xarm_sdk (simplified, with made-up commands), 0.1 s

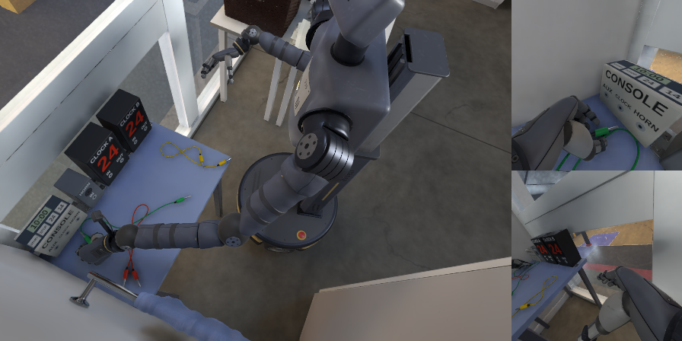R 416 -269 91, 6 81 -58, 100 -7 0, 96, tips 15 -12 123, 21 106 124, 4 106 125, -13 107 122, -28 104 102. L 712 430 19, 54 -36 -76, -55 -83 0, 14, tips 15 -26 124, 15 -67 125, 6 -44 74, -10 -40 66, -22 -39 59. Base. Camera 232 559 1052, -2 -42 -91, -99 -14 9
right.set_servo_cartesian([416.4, -269.0, 90.7, 179.8, -54.4, 86.3])
right.set_gripper_position(850)
right.move_thumb(15.0, -12.0, 123.1)
right.move_index(21.1, 105.6, 124.2)
right.move_middle(4.0, 106.3, 125.3)
right.move_ring(-12.5, 106.7, 121.6)
right.move_little(-28.1, 104.4, 102.2)
left.set_servo_cartesian([712.4, 430.1, 19.1, 179.7, -40.1, -33.2])
left.set_gripper_position(126)
left.move_thumb(14.7, -26.2, 124.2)
left.move_index(15.2, -67.1, 125.3)
left.move_middle(6.3, -43.8, 74.0)
left.move_ring(-9.7, -40.1, 65.9)
left.move_little(-21.5, -39.2, 59.2)
base.move(0.0, 0.0, 0.0)

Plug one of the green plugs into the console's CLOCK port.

right.set_servo_cartesian([416.5, -268.9, 90.6, 179.8, -54.4, 86.4])
right.move_thumb(14.9, -12.0, 123.1)
left.set_servo_cartesian([712.3, 430.1, 19.3, 179.7, -40.1, -33.2])
left.set_gripper_position(66)
left.move_thumb(14.7, -31.2, 124.2)
left.move_index(15.2, -62.2, 125.3)
left.move_middle(6.3, -43.7, 74.0)
left.move_ring(-9.7, -40.1, 66.1)
left.move_little(-21.3, -39.2, 59.2)
